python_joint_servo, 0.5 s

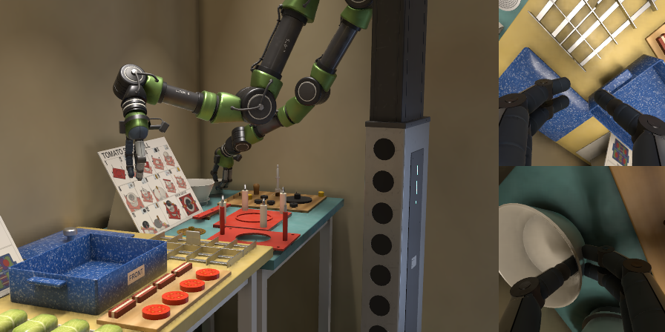R joints -2 23 40 -58 -16 -114, 681 -238 44, 27 -7 -96, -93 24 -27, 0, tips 0 -7 144, 12 7 146, -12 6 145. L joints 48 18 90 -42 -106 -98, 354 631 253, 0 0 -100, -79 61 0, 27, tips 0 23 145, 12 -21 147, -12 -21 147. Torso joints 814. Base. Camera -733 1902 536, 50 -85 -16, -86 -51 0
right.servo_j([-0.029, 0.408, 0.702, -1.009, -0.275, -1.990])
right.gripper.move(0.000)
right.move_thumb(0.000, -0.007, 0.144)
right.move_index(0.012, 0.007, 0.146)
right.move_middle(-0.012, 0.006, 0.145)
left.servo_j([0.843, 0.311, 1.566, -0.727, -1.841, -1.717])
left.gripper.move(0.027)
left.move_thumb(0.000, 0.023, 0.145)
left.move_index(0.012, -0.021, 0.147)
left.move_middle(-0.012, -0.021, 0.147)
torso.move(0.814)
base.move(0.000, 0.000, 0.000)

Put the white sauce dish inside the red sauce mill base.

right.servo_j([-0.125, 0.125, 1.403, -0.520, -0.649, -2.501])
right.move_thumb(0.000, 0.022, 0.125)
right.move_index(0.012, -0.017, 0.133)
right.move_middle(-0.012, -0.015, 0.133)
left.move_thumb(0.000, 0.022, 0.146)
